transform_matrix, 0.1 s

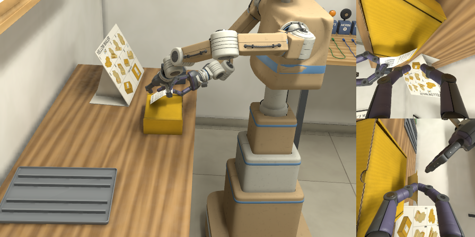R 466 -3 148, 86 46 -21, 24 -1 97, 0, tips 0 -2 144, 0 8 145. L 539 60 176, 28 -61 -74, 91 42 0, 20, tips 0 18 146, 0 -18 146. Base. Camera 548 1854 1048, -5 -87 -49, -100 4 3
right matrix: -0.441 0.243 0.864 0.466 0.890 -0.006 0.456 -0.003 0.116 0.970 -0.214 0.148; gripper: 0.000; thumb: 0.000 -0.002 0.144; index: 0.000 0.008 0.145
left matrix: -0.312 0.908 0.280 0.539 0.674 0.419 -0.609 0.060 -0.670 -0.001 -0.742 0.176; gripper: 0.020; thumb: 0.000 0.018 0.146; index: 0.000 -0.018 0.146
base: 0.000 0.000 0.000

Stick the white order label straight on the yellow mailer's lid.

right matrix: -0.441 0.243 0.864 0.467 0.890 -0.005 0.456 -0.003 0.115 0.970 -0.214 0.146; thumb: 0.000 0.024 0.126; index: 0.000 -0.033 0.114
left matrix: -0.312 0.908 0.280 0.539 0.675 0.419 -0.608 0.060 -0.669 0.000 -0.743 0.176; index: 0.000 -0.018 0.147
